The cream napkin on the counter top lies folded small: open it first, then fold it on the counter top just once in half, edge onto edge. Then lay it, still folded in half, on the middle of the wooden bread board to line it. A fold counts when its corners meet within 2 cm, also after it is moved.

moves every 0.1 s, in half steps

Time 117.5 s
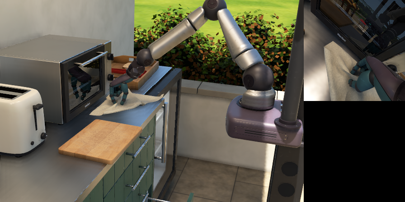C521 R470651652499600500401499516006t516530624i521559626m506543574r490540566l479539560e569546653

Ri500488495
hold
Ri499492496
Ri499495496
Ri499496497
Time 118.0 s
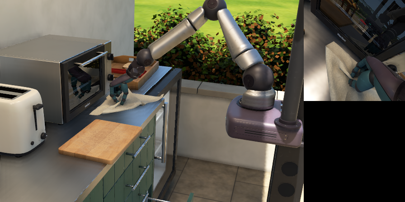C521 R470651652499600500401499516000t516530624i520545619m506543574r490540566l479539560e569546653

Ri500496497
Ri500497497
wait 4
Rt500498500i500499500
Rt499489500
hold
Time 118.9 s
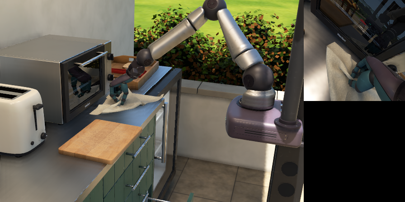C521 R470651652499600500401499516000t516528624i520542616m506543574r490540566l479539560e569546653

hold
hold
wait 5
R504498499
R504494499
R505490497
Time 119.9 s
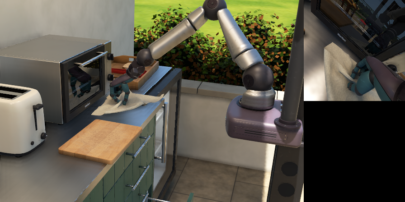C521 R471651652499600500401499516008t515520624i520542616m506543574r490540566l479539560e569546653

R504488499t500498501
R504490499
hold
R502496499t500499500
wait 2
Rt499503501
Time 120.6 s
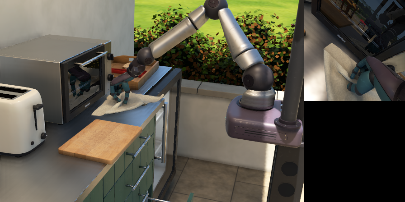C521 R471650652499600500401499516010t514517625i520541616m506543574r490540566l479539560e570545653

Rt500504501
Rt500505501
Rt501507500
Rt501508500
Rt501509499
